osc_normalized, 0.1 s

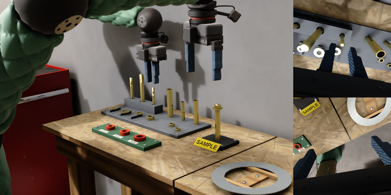R 620 -418 249, 0 0 -100, 0 -100 0, 110. L 722 80 122, 0 0 -100, 25 -97 0, 26. Camera -20 -1440 506, 41 87 -26, 90 -44 -5

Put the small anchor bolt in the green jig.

[0.000, 0.000, 0.000, 0.000, 0.000, 0.000, -1.00, -0.003, 0.004, -0.057, 0.000, 0.000, 0.000, 0.53]
